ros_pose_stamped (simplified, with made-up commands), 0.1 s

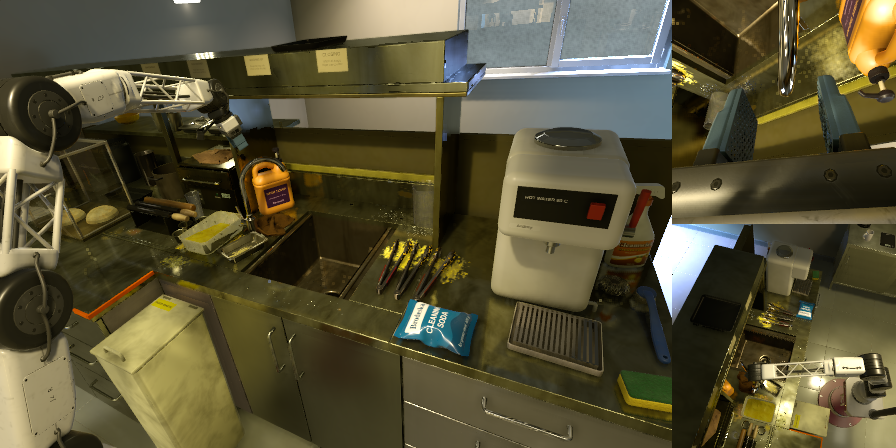R 985 58 1254, 23 -22 -95, 61 79 -3, 51. Camera -130 -727 1620, 81 32 -49, 31 -94 -11
pose: {position: {x: 0.9851, y: 0.0584, z: 1.2537}, orientation: {x: 0.314, y: 0.936, z: -0.067, w: 0.145}}
gripper: {position: 0.0515}

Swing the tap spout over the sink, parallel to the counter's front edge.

pose: {position: {x: 1.0180, y: 0.0298, z: 1.2253}, orientation: {x: 0.386, y: 0.900, z: -0.083, w: 0.182}}
